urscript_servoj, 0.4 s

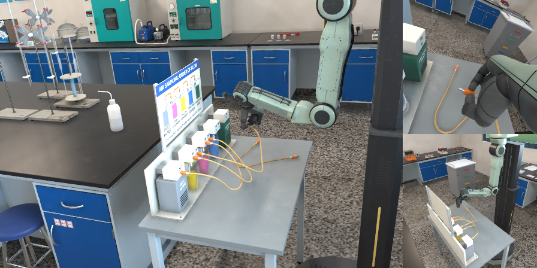R joints 3 -2 110 -37 -102 98, 472 -151 181, 22 -3 -97, -30 -95 -4, 0, tips 22 42 128, 24 68 130, 8 54 76, -13 51 67. Torso joints 832. Base. Camera -85 1458 895, 41 -82 -39, -91 -41 -9
servoj([0.0603, -0.0358, 1.9127, -0.6523, -1.7805, 1.7184])
rq_move(255)
set_thumb([0.022, 0.042, 0.128])
set_index([0.024, 0.068, 0.130])
set_middle([0.008, 0.054, 0.076])
set_ring([-0.013, 0.051, 0.067])
set_torso([0.832])
set_base([0.000, 0.000, 0.0000])

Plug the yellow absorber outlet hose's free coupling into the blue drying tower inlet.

servoj([0.0425, 0.0177, 1.8407, -0.6049, -1.6137, 1.5053])
set_thumb([0.025, 0.063, 0.116])
set_index([0.029, 0.048, 0.117])
set_ring([-0.013, 0.051, 0.068])
set_base([0.000, 0.000, -0.0001])
